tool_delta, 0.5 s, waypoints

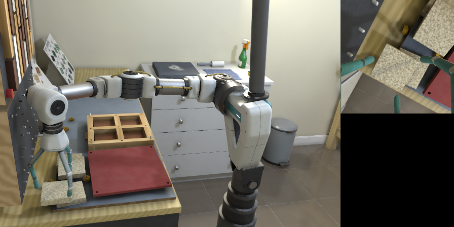R -323 704 889, 0 100 0, 96 0 27, 119, tips 0 -66 199, 57 33 200, -57 33 200. Base. Camera 784, 3 43 90, 100 -7 0

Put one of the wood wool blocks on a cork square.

R499499523500500500501t500500500i500500500m500500500 B500500500
